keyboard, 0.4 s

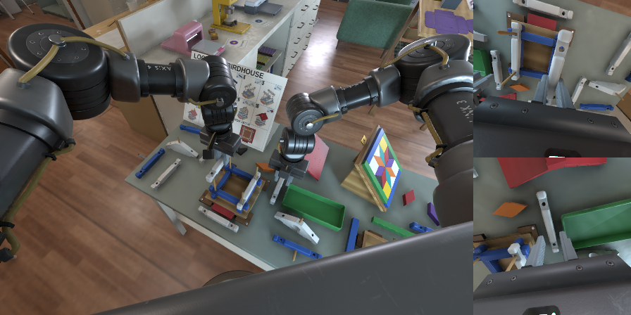R 159 615 353, 0 100 0, 90 0 -44, 30. L -45 531 379, 1 100 0, -88 1 48, 17. Base. Head -12 54. Camera 690, 0 81 59, 100 0 0

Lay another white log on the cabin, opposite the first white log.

L> d1 f17 x8
